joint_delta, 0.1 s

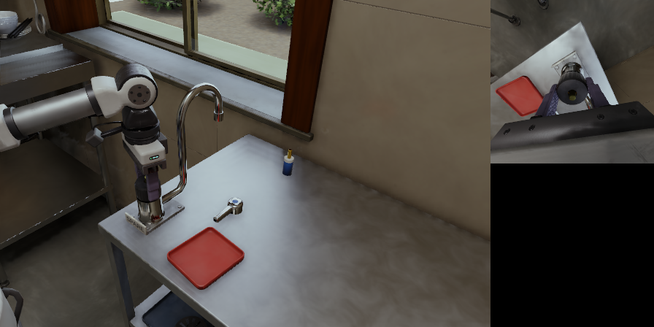R joints -91 95 75 111 80 102 168, 606 256 89, -1 0 -100, 18 98 0, 51. Torso joints 531. Base. Camera 306 -305 584, 60 56 -57, 71 -70 5

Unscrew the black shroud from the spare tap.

R496514510499490485336490 B500500500
